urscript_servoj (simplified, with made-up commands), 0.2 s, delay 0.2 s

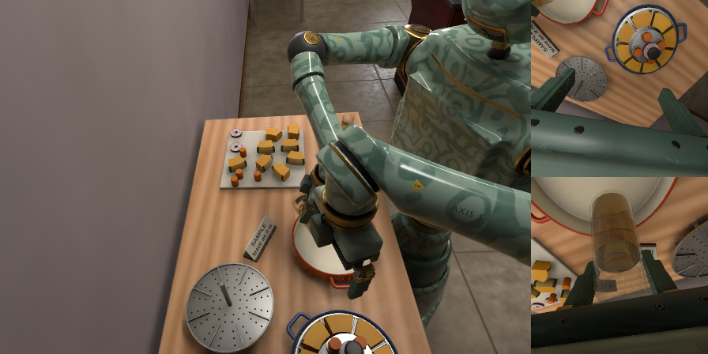R joints 107 5 -113 100 -125 92 -83, 443 -8 171, 28 -15 -95, 48 88 0, 57. L joints 128 39 -108 85 155 -119 83, 497 242 393, 0 0 -100, 0 100 0, 110. Torso joints 398. Base. Camera 648 454 867, -15 -65 -75, -95 30 -7
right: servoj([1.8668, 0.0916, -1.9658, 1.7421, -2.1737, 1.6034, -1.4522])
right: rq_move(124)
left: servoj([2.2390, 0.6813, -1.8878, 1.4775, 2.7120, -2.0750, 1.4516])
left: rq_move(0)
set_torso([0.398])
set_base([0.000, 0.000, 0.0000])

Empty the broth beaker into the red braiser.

right: servoj([1.7987, 0.0250, -1.8794, 1.8504, -2.1693, 1.6733, -1.2574])
right: rq_move(147)
left: servoj([2.2392, 0.6817, -1.8876, 1.4784, 2.7114, -2.0745, 1.4517])
set_base([0.000, 0.000, 0.0004])
